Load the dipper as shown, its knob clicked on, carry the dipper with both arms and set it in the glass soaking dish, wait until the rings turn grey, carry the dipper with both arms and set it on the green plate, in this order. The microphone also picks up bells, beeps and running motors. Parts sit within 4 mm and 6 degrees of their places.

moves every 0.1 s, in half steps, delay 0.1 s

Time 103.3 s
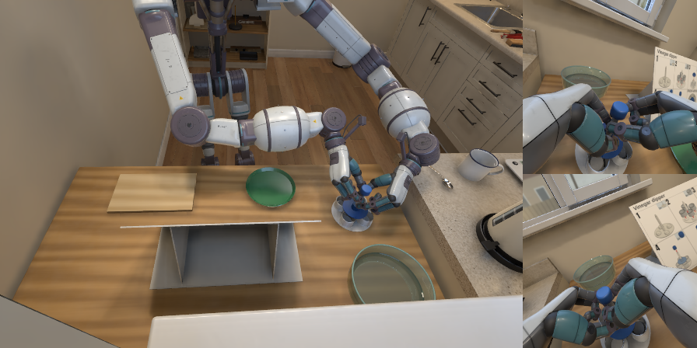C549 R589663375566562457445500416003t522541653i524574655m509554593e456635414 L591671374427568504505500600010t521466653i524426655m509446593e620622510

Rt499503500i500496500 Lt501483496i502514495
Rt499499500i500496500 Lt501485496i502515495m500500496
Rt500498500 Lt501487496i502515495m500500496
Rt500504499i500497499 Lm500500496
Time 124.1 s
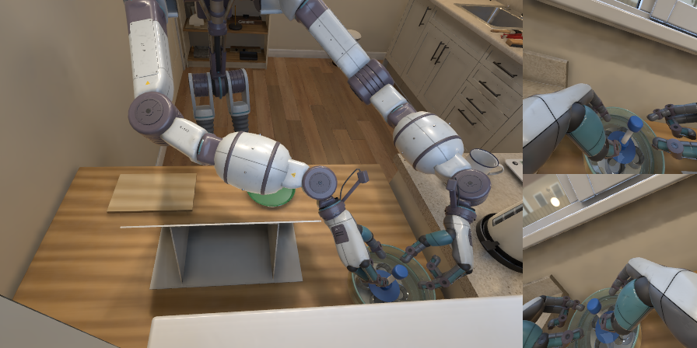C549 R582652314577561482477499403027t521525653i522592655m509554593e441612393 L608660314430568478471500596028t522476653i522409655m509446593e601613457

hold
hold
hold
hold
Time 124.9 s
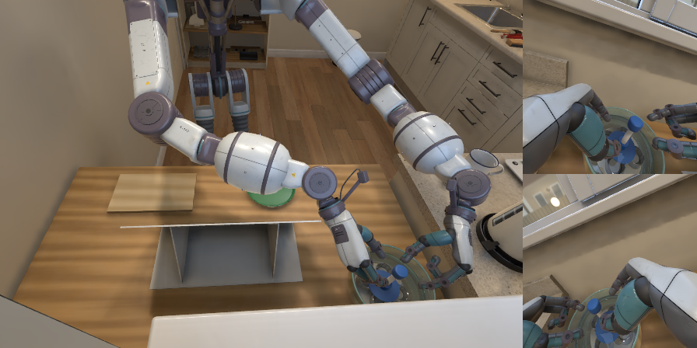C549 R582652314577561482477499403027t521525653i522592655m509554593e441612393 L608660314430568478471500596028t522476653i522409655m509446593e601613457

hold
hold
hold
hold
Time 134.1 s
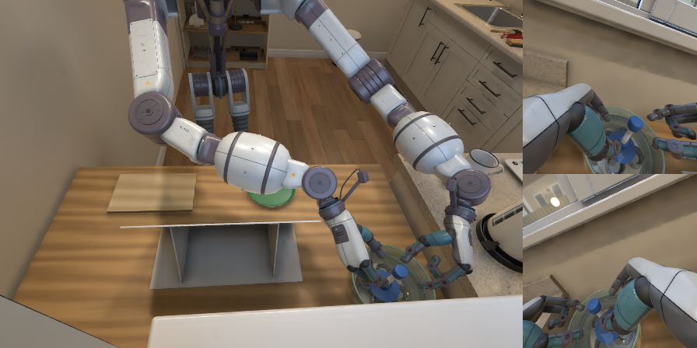C549 R582652314577561482477499403027t521525653i522592655m509554593e441612393 L608660314430568478471500596028t522476653i522409655m509446593e601613457

hold
hold
hold
hold
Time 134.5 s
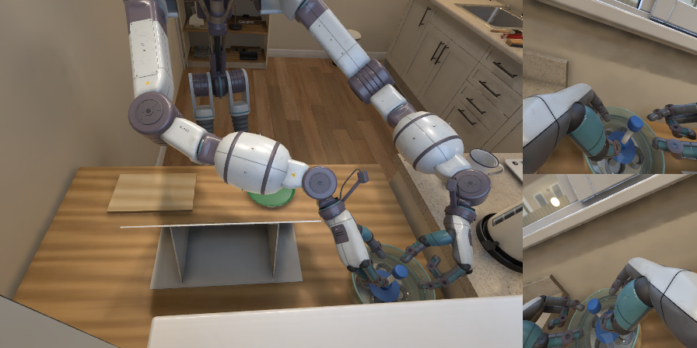C549 R582652314577561482477499403027t521525653i522592655m509554593e441612393 L608660314430568478471500596028t522476653i522409655m509446593e601613457

hold
hold
hold
hold
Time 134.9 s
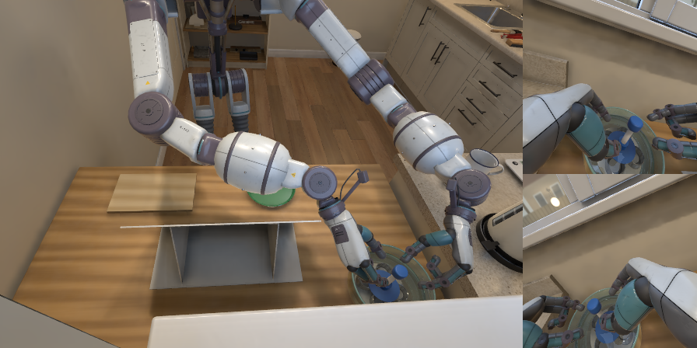C549 R582652314577561482477499403027t521525653i522592655m509554593e441612393 L608660314430568478471500596028t522476653i522409655m509446593e601613457

hold
hold
hold
hold
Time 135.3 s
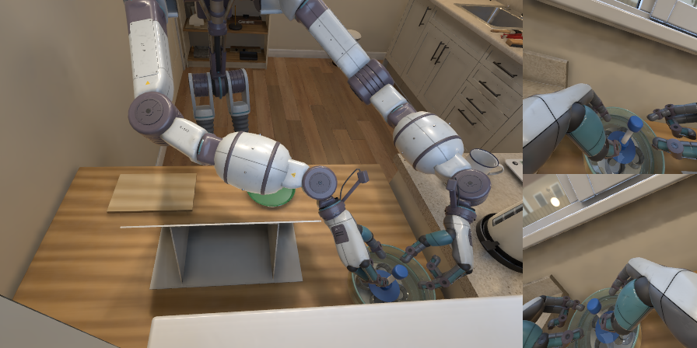C549 R582652314577561482477499403027t521525653i522592655m509554593e441612393 L608660314430568478471500596028t522476653i522409655m509446593e601613457

hold
hold
hold
hold
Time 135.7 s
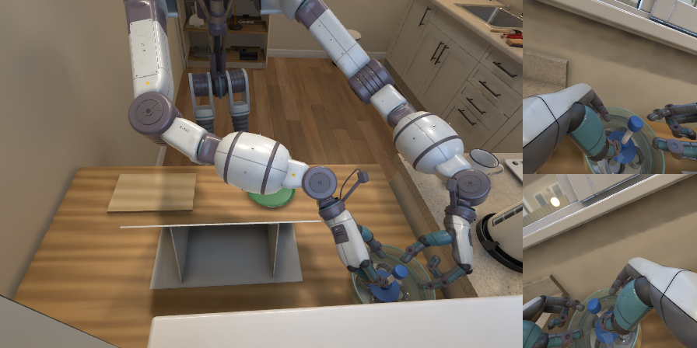C549 R582652314577561482477499403027t521525653i522592655m509554593e441612393 L608660314430568478471500596028t522476653i522409655m509446593e601613457

hold
hold
hold
hold
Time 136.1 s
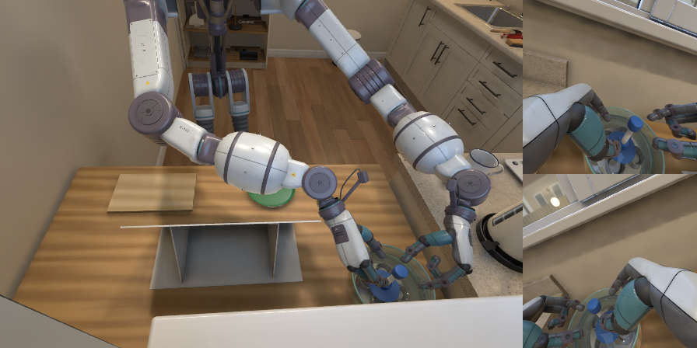C549 R582652314577561482477499403027t521525653i522592655m509554593e441612393 L608660314430568478471500596028t522476653i522409655m509446593e601613457

hold
hold
hold
hold
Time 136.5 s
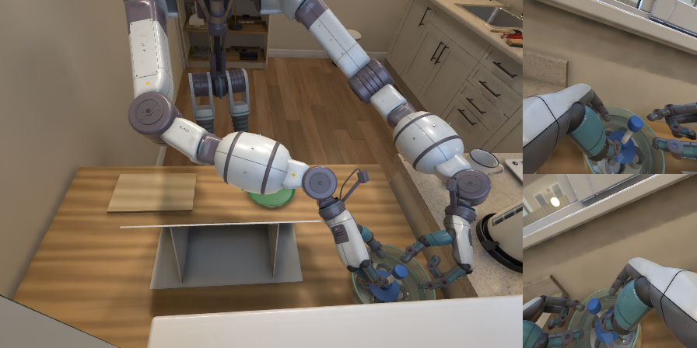C549 R582652314577561482477499403027t521525653i522592655m509554593e441612393 L608660314430568478471500596028t522476653i522409655m509446593e601613457

hold
hold
hold
hold
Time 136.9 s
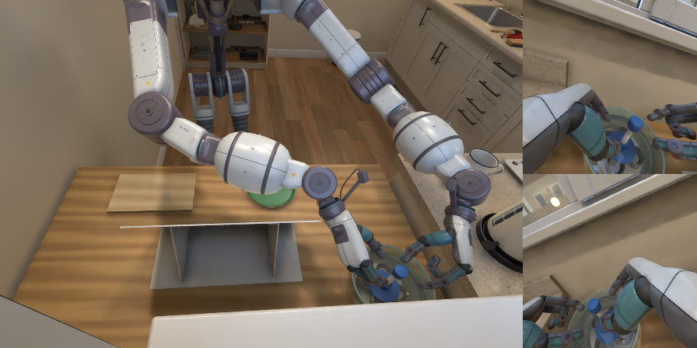C549 R582652314577561482477499403027t521525653i522592655m509554593e441612393 L608660314430568478471500596028t522476653i522409655m509446593e601613457

hold
hold
hold
hold
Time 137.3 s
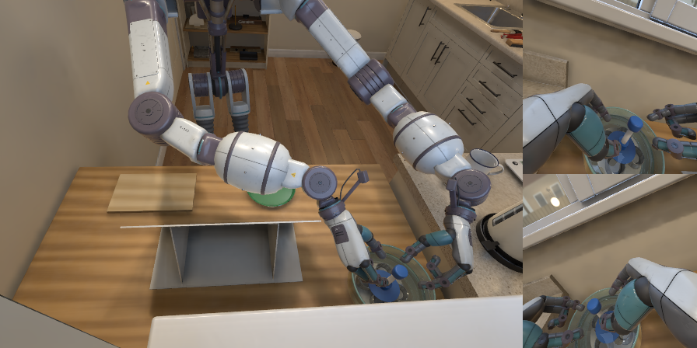C549 R582652314577561482477499403027t521525653i522592655m509554593e441612393 L608660314430568478471500596028t522476653i522409655m509446593e601613457

hold
hold
hold
hold
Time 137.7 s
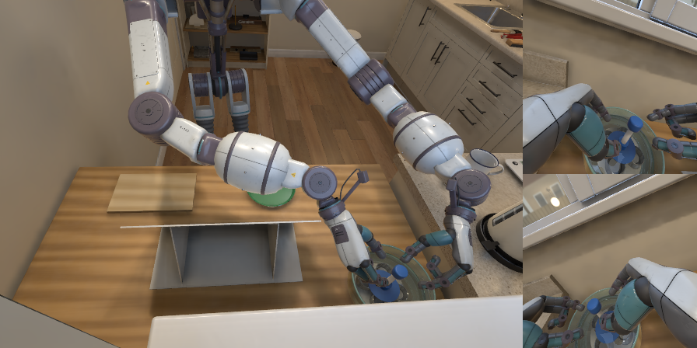C549 R582652314577561482477499403027t521525653i522592655m509554593e441612393 L608660314430568478471500596028t522476653i522409655m509446593e601613457

hold
hold
hold
hold
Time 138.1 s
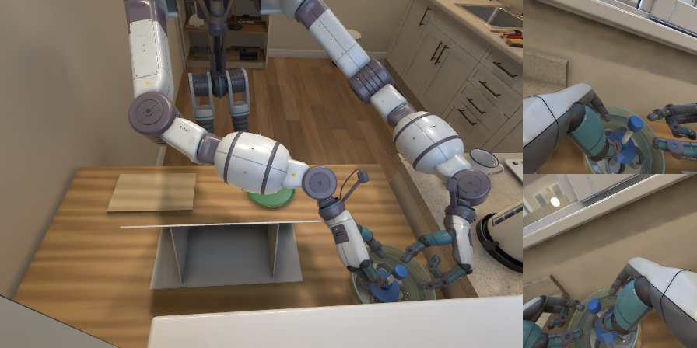C549 R582652314577561482477499403027t521525653i522592655m509554593e441612393 L608660314430568478471500596028t522476653i522409655m509446593e601613457

hold
hold
hold
hold
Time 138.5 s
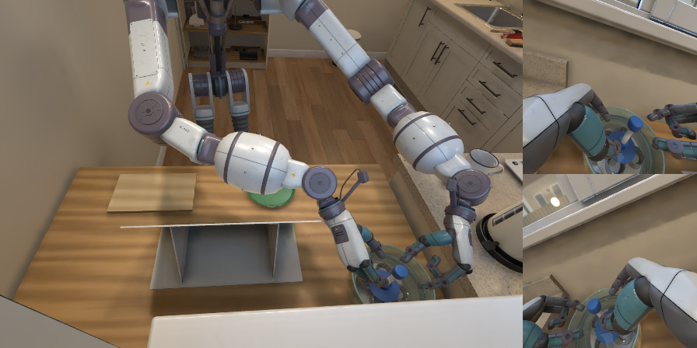C549 R582652314577561482477499403027t521525653i522592655m509554593e441612393 L608660314430568478471500596028t522476653i522409655m509446593e601613457

hold
hold
hold
hold
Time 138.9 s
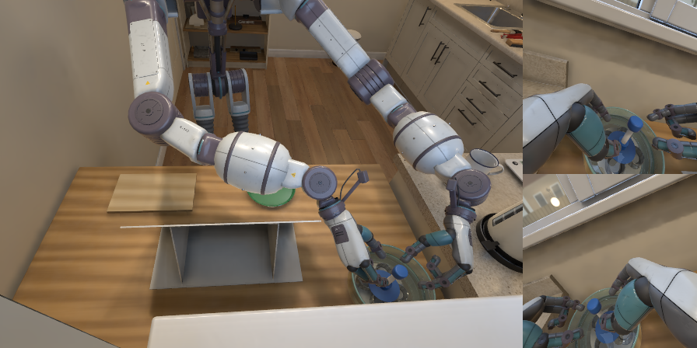C549 R582652314577561482477499403027t521525653i522592655m509554593e441612393 L608660314430568478471500596028t522476653i522409655m509446593e601613457

hold
hold
hold
hold
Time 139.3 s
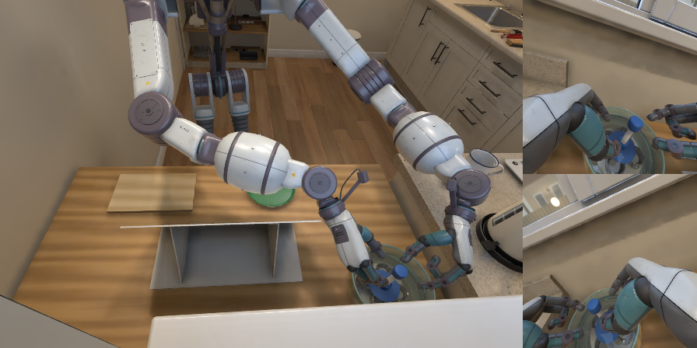C549 R582652314577561482477499403027t521525653i522592655m509554593e441612393 L608660314430568478471500596028t522476653i522409655m509446593e601613457

hold
hold
hold
hold
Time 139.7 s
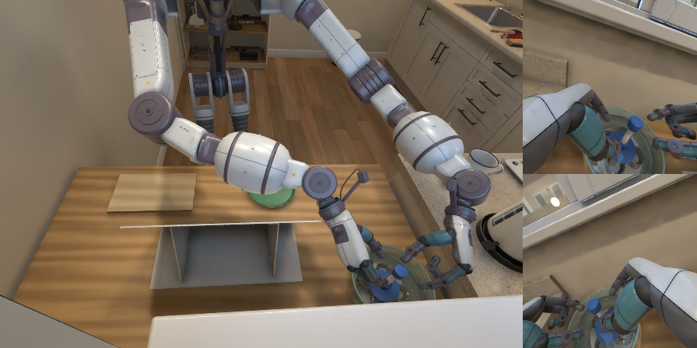C549 R582652314577561482477499403027t521525653i522592655m509554593e441612393 L608660314430568478471500596028t522476653i522409655m509446593e601613457

hold
hold
hold
hold
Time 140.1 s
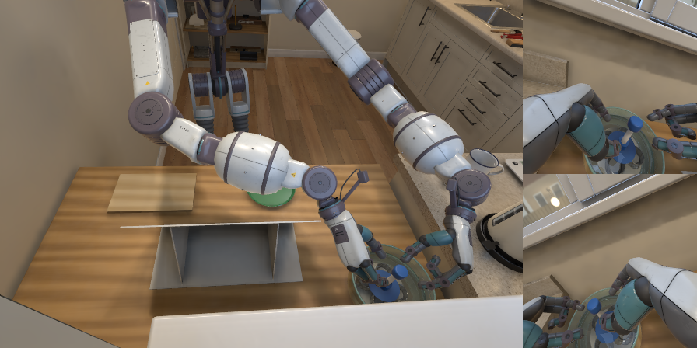C549 R582652314577561482477499403027t521525653i522592655m509554593e441612393 L608660314430568478471500596028t522476653i522409655m509446593e601613457

hold
hold
hold
hold
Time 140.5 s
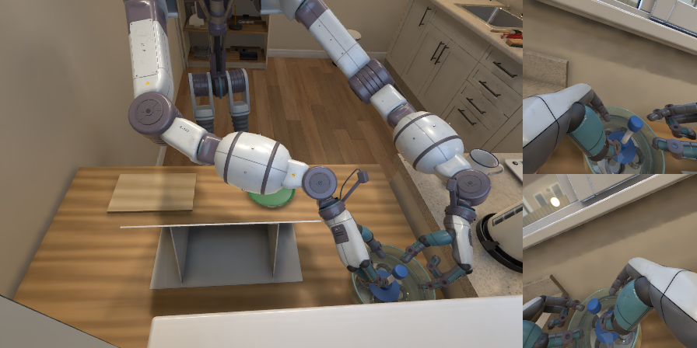C549 R582652314577561482477499403027t521525653i522592655m509554593e441612393 L608660314430568478471500596028t522476653i522409655m509446593e601613457

hold
hold
hold
hold
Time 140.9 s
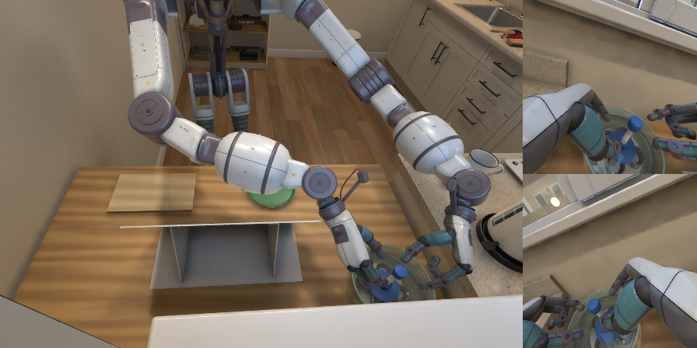C549 R582652314577561482477499403027t521525653i522592655m509554593e441612393 L608660314430568478471500596028t522476653i522409655m509446593e601613457

hold
hold
hold
hold
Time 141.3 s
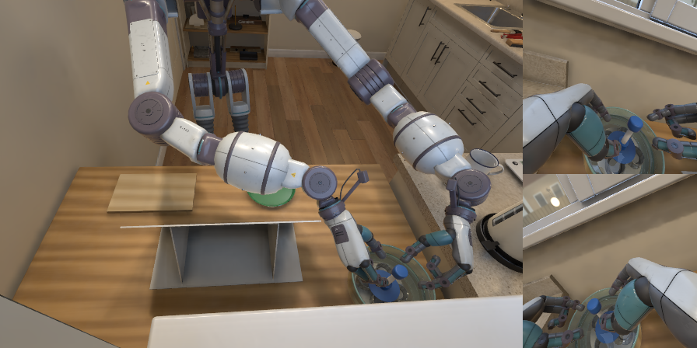C549 R582652314577561482477499403027t521525653i522592655m509554593e441612393 L608660314430568478471500596028t522476653i522409655m509446593e601613457

hold
hold
hold
hold
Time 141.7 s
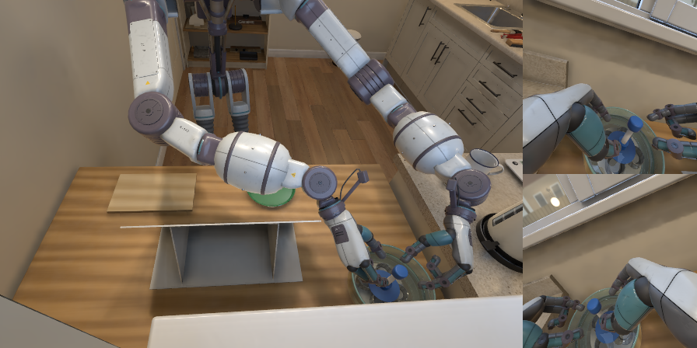C549 R582652314577561482477499403027t521525653i522592655m509554593e441612393 L608660314430568478471500596028t522476653i522409655m509446593e601613457

hold
hold
hold
hold
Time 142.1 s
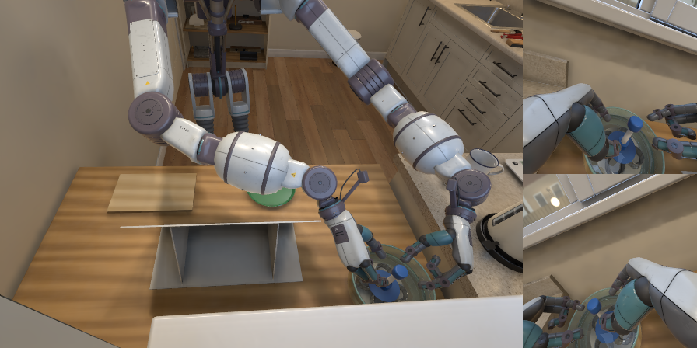C549 R582652314577561482477499403027t521525653i522592655m509554593e441612393 L608660314430568478471500596028t522476653i522409655m509446593e601613457

hold
hold
hold
hold
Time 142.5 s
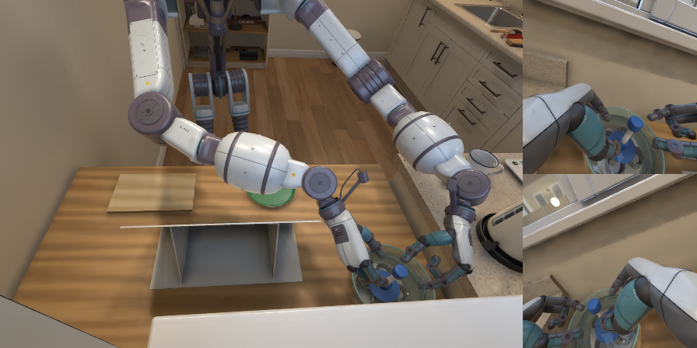C549 R582652314577561482477499403027t521525653i522592655m509554593e441612393 L608660314430568478471500596028t522476653i522409655m509446593e601613457

hold
hold
hold
hold
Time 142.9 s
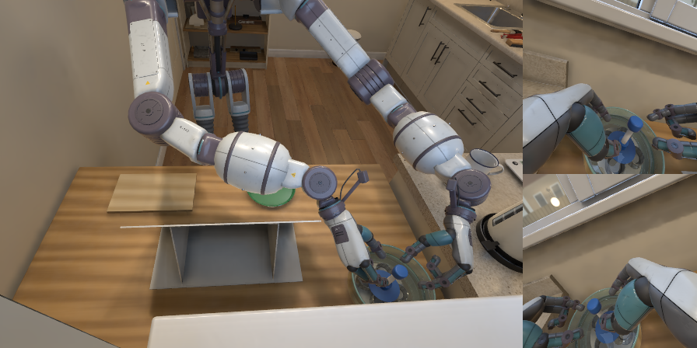C549 R582652314577561482477499403027t521525653i522592655m509554593e441612393 L608660314430568478471500596028t522476653i522409655m509446593e601613457

hold
hold
hold
hold
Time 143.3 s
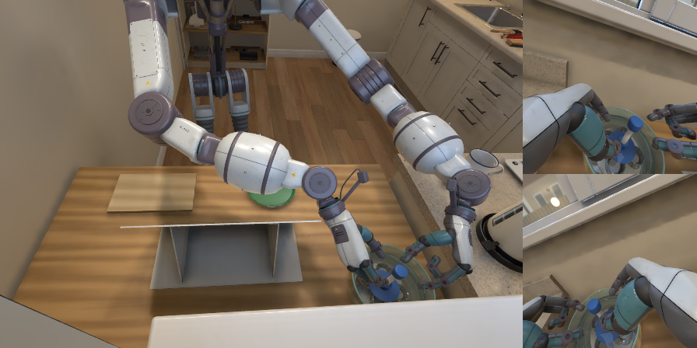C549 R582652314577561482477499403027t521525653i522592655m509554593e441612393 L608660314430568478471500596028t522476653i522409655m509446593e601613457

hold
hold
hold
hold
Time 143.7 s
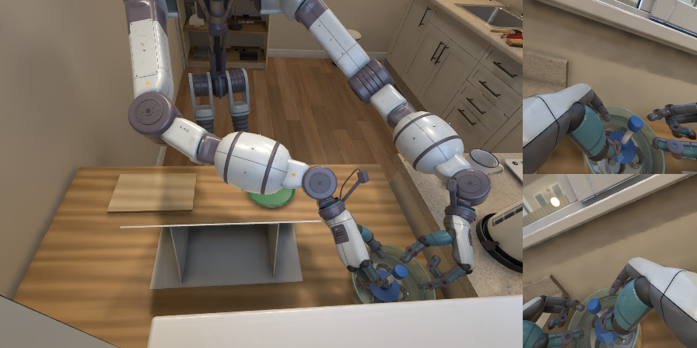C549 R582652314577561482477499403027t521525653i522592655m509554593e441612393 L608660314430568478471500596028t522476653i522409655m509446593e601613457

hold
hold
hold
hold
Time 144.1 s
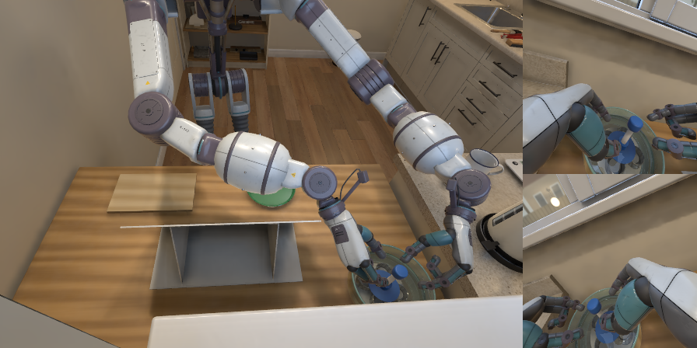C549 R582652314577561482477499403027t521525653i522592655m509554593e441612393 L608660314430568478471500596028t522476653i522409655m509446593e601613457

hold
hold
hold
hold
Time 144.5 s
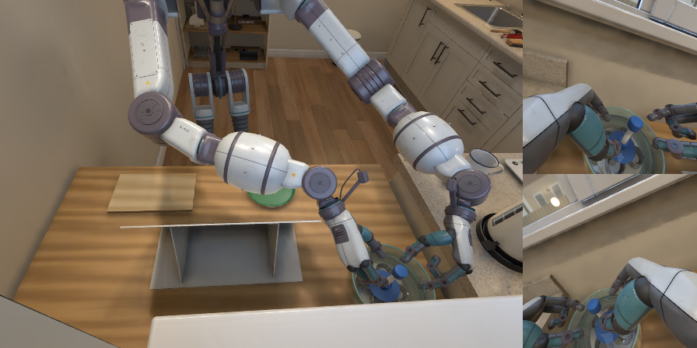C549 R582652314577561482477499403027t521525653i522592655m509554593e441612393 L608660314430568478471500596028t522476653i522409655m509446593e601613457

hold
hold
hold
hold
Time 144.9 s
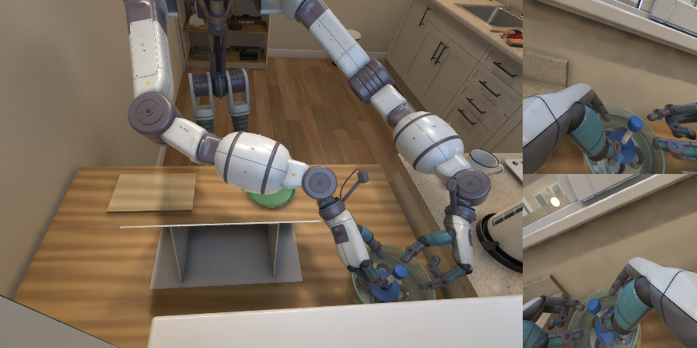C549 R582652314577561482477499403027t521525653i522592655m509554593e441612393 L608660314430568478471500596028t522476653i522409655m509446593e601613457

hold
hold
hold
hold
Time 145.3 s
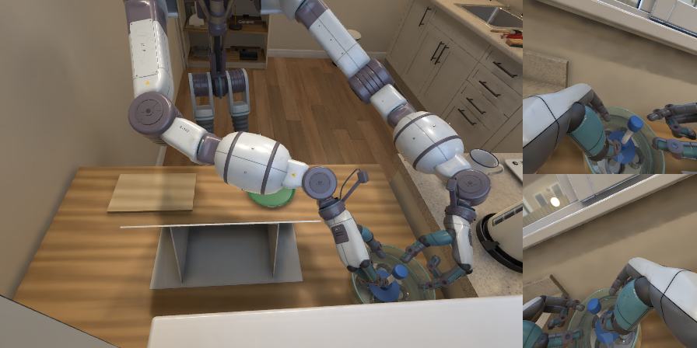C549 R582652314577561482477499403027t521525653i522592655m509554593e441612393 L608660314430568478471500596028t522476653i522409655m509446593e601613457

hold
hold
hold
hold
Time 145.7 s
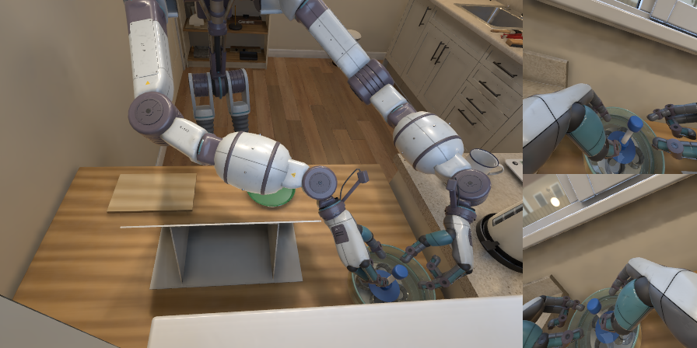C549 R582652314577561482477499403027t521525653i522592655m509554593e441612393 L608660314430568478471500596028t522476653i522409655m509446593e601613457

hold
hold
hold
hold
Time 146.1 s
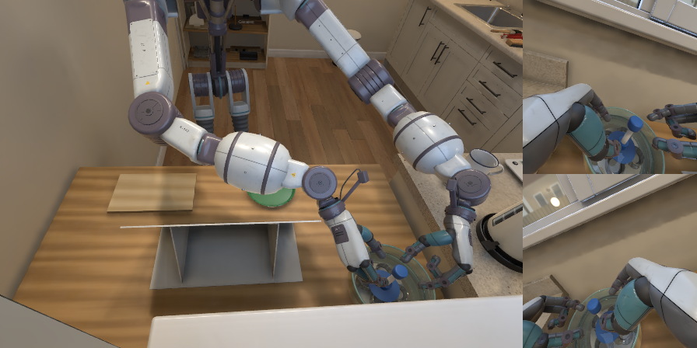C549 R582652314577561482477499403027t521525653i522592655m509554593e441612393 L608660314430568478471500596028t522476653i522409655m509446593e601613457

hold
hold
hold
hold
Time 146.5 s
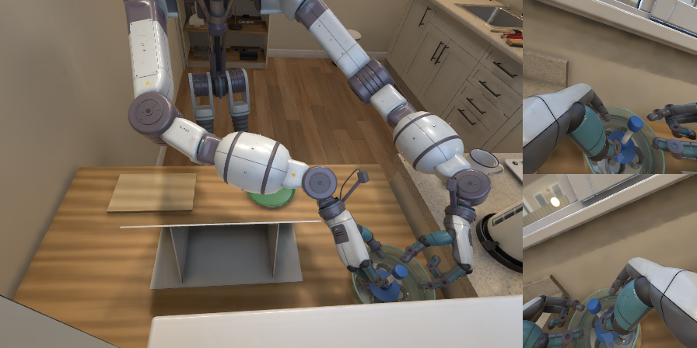C549 R582652314577561482477499403027t521525653i522592655m509554593e441612393 L608660314430568478471500596028t522476653i522409655m509446593e601613457

hold
hold
hold
hold
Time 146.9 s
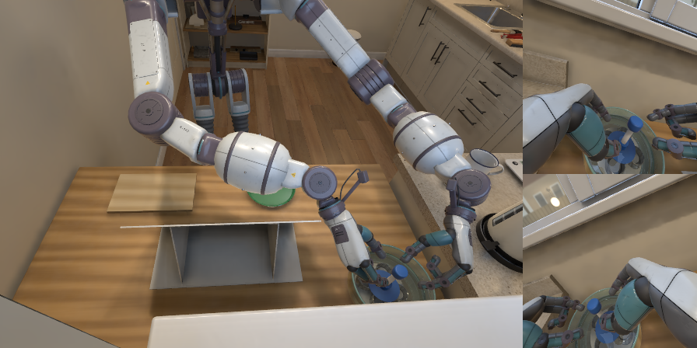C549 R582652314577561482477499403027t521525653i522592655m509554593e441612393 L608660314430568478471500596028t522476653i522409655m509446593e601613457

hold
hold
hold
hold
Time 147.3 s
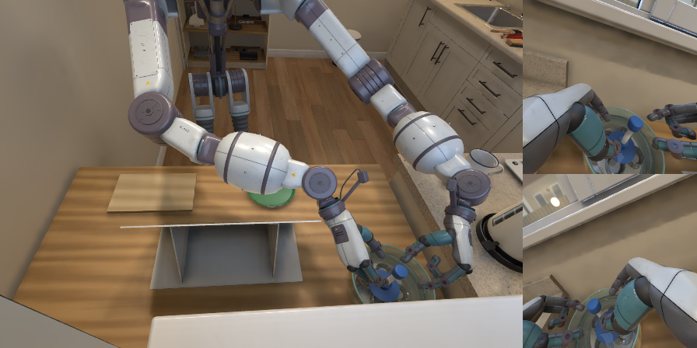C549 R582652314577561482477499403027t521525653i522592655m509554593e441612393 L608660314430568478471500596028t522476653i522409655m509446593e601613457

hold
hold
hold
hold
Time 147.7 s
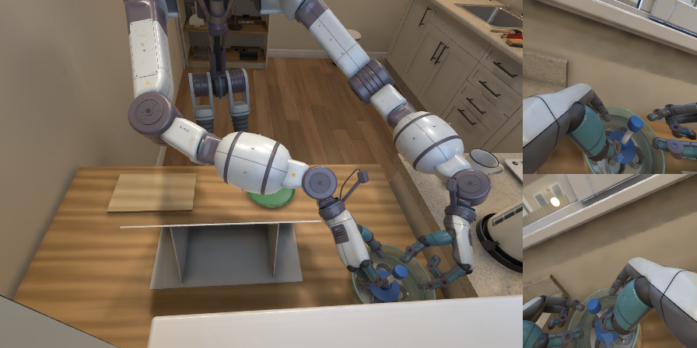C549 R582652314577561482477499403027t521525653i522592655m509554593e441612393 L608660314430568478471500596028t522476653i522409655m509446593e601613457

hold
hold
hold
hold
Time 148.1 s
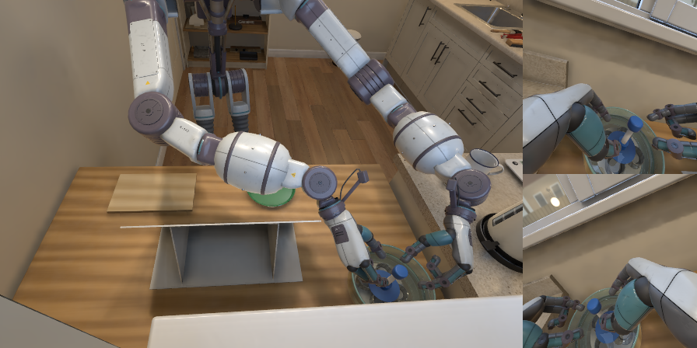C549 R582652314577561482477499403027t521525653i522592655m509554593e441612393 L608660314430568478471500596028t522476653i522409655m509446593e601613457

hold
hold
hold
hold
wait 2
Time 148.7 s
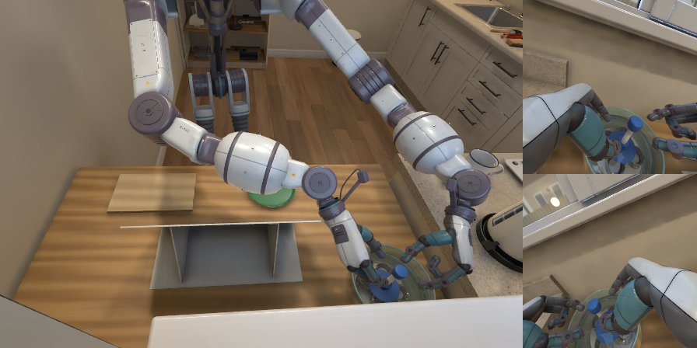C549 R582652314577561482477499403027t521525653i522592655m509554593e441612393 L608660314430568478471500596028t522476653i522409655m509446593e601613457

hold
hold
hold
hold
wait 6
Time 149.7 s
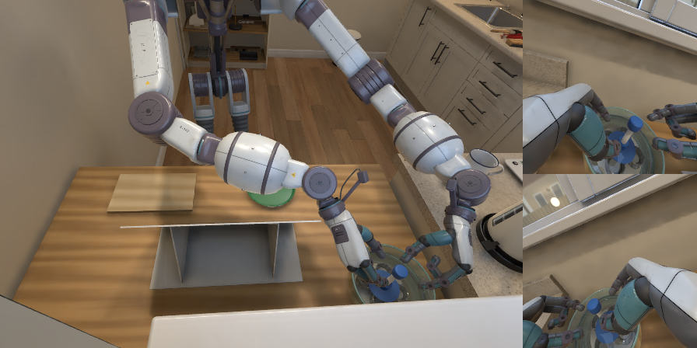C549 R582652314577561482477499403027t521525653i522592655m509554593e441612393 L608660314430568478471500596028t522476653i522409655m509446593e601613457

hold
hold
hold
hold
